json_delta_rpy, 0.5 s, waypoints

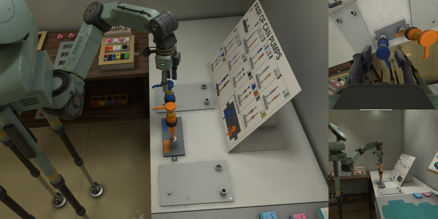R 628 -21 283, 0 0 -100, -50 -87 0, 60. Base. Camera 505 -793 1053, 8 64 -77, 98 -20 -7

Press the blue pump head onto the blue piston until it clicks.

{"arm": {"position": {"x": 8.0, "y": 44.4, "z": 39.0}}}
